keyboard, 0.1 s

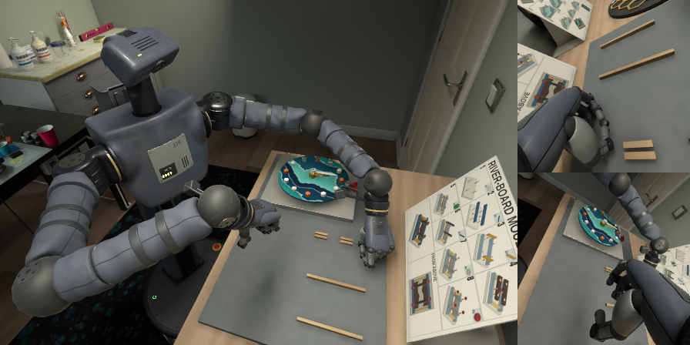R -33 559 443, 0 100 0, 62 0 78, 28, tips 16 18 106, 16 77 107, 6 44 74, -10 40 66, -21 39 59. L 262 735 486, -10 99 0, -2 0 100, 2, tips 18 -34 105, 19 -58 107, 7 -44 64, -10 -41 58, -22 -41 52. Base. Camera 742, -3 64 77, 100 5 0

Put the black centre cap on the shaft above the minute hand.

L> r2 x2
